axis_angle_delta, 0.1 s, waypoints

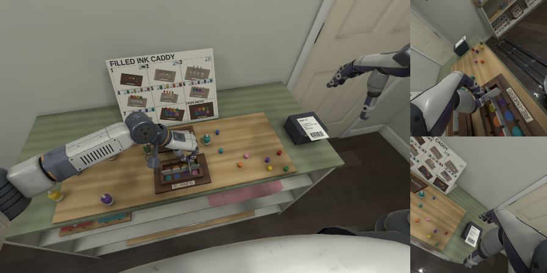R 386 -432 1146, 0 0 -100, 100 0 0, 96, tips 15 -12 123, 21 106 124, 4 106 125, -13 107 122, -28 104 102. L 460 -31 879, 2 -5 -100, -2 100 -5, 0, tips 15 -39 125, 24 -52 126, 7 -53 125, -10 -43 56, -22 -41 51. Base. Camera 122 -16 1448, 59 -13 -80, -22 -98 0

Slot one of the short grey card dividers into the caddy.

right position: 0.0 0.0 0.0
left position: 0.1 0.0 -0.5; thumb: 0.2 -1.0 -0.3; index: -0.2 0.5 -0.2; middle: -0.1 0.5 -0.3; ring: 0.0 0.0 0.0; little: 0.1 0.1 0.1
base: 0.0 0.1 0.0
